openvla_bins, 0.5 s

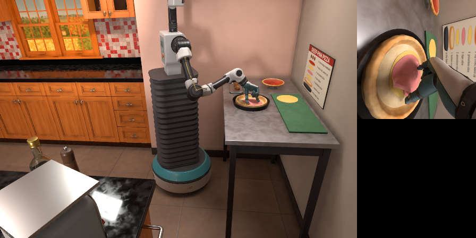R 517 -126 1724, 19 98 -7, 89 -14 43, 62, tips 15 -8 124, 13 95 126, 6 43 74, -10 41 66, -21 39 60. Base. Camera 740, -5 -89 -46

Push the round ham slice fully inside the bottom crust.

130 126 131 128 128 128 179 128 128 128 129 132 127 128 128 128 128 128 128 128 128 128 128 128 128
